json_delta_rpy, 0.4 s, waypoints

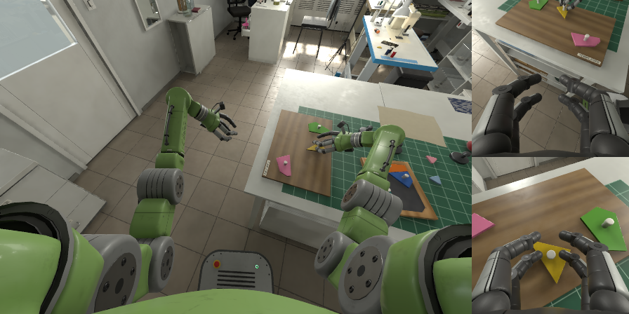R 637 -369 48, 47 54 -70, 75 -66 0, 27, tips 18 -22 146, 18 22 147, -18 22 147, -18 -22 146. L 620 48 121, 12 -69 -71, -99 -17 -1, 27, tips 18 21 146, 18 -22 147, -18 -22 146, -18 22 146. Base. Camera 106 2 663, 57 3 -82, 5 -100 0

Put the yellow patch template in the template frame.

{"right": {"position": {"x": 1.0, "y": 0.1, "z": -0.2}, "grip": 0.17, "thumb": {"thumb_x": 0.0, "thumb_y": 4.0, "thumb_z": 1.0}, "index": {"index_x": 0.0, "index_y": -5.0, "index_z": 0.0}, "middle": {"middle_x": 0.0, "middle_y": -6.0, "middle_z": 0.0}, "ring": {"ring_x": 0.0, "ring_y": 4.0, "ring_z": 1.0}}, "left": {"position": {"x": 0.1, "y": -0.2, "z": -0.1}, "index": {"index_x": 0.0, "index_y": -0.5, "index_z": 0.2}, "middle": {"middle_x": 0.0, "middle_y": 0.6, "middle_z": 0.2}, "ring": {"ring_x": 0.0, "ring_y": 0.8, "ring_z": 0.3}}}
